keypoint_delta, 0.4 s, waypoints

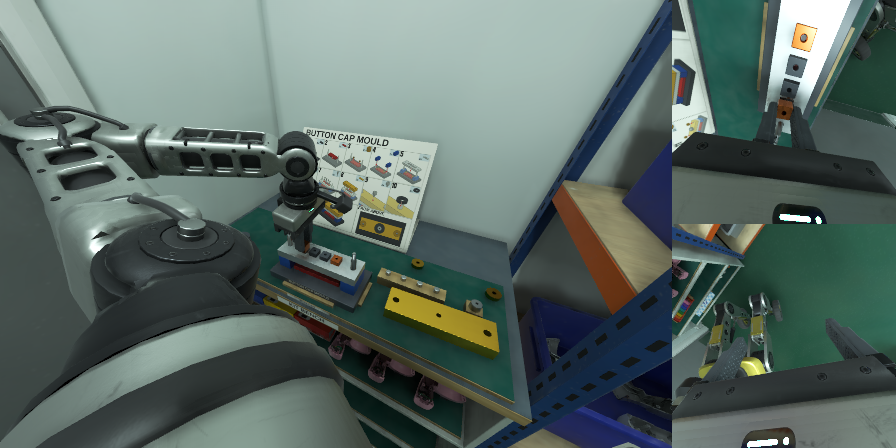R 294 198 -258, 0 100 0, 53 0 -85, 110. L -73 323 388, -5 98 17, -47 12 -87, 19. Base. Head 58 35. Camera 1251, 0 58 82, 100 0 0

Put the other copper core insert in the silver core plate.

R500500500 L496502511517498493499506459 E499500
